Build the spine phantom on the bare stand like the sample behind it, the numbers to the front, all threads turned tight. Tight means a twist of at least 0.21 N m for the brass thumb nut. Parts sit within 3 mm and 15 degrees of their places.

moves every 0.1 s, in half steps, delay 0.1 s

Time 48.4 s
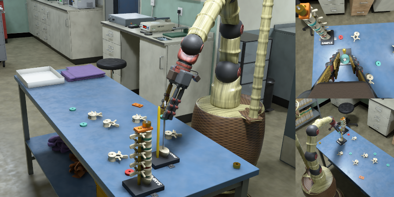C521 R518638568466592480450500587034e588527665

R503582503
R503584503499500502500
R501582504
R500578502
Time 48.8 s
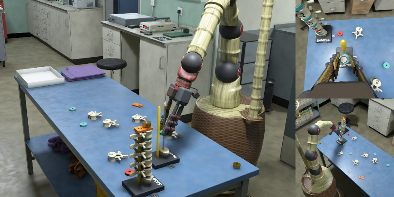C521 R518655568464591480450500587034e585531659

R501570504
R501552504
R503532503
R502510501
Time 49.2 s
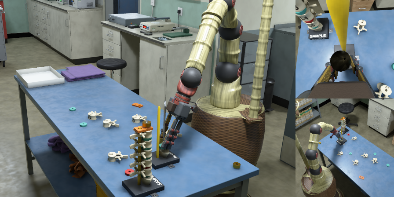C521 R518668568464591480450500587034e581536653

hold
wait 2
R500498502500500500513
hold
hold
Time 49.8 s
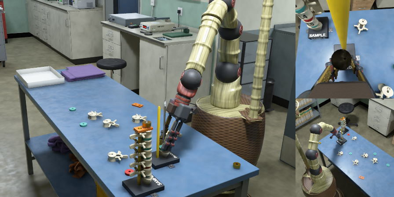C521 R518669568464591479450500587034e581537652

hold
hold
hold
hold
